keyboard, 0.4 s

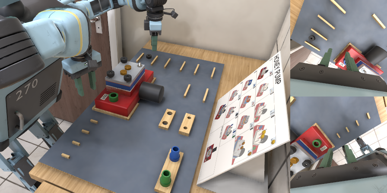R -188 471 633, 0 100 0, -68 0 -74, 38. L 46 475 966, 0 100 0, 4 0 -100, 42. Base. Camera 626, 1 62 78, 100 -1 0

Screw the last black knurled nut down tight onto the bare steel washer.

L> a6 f24 w43 q34
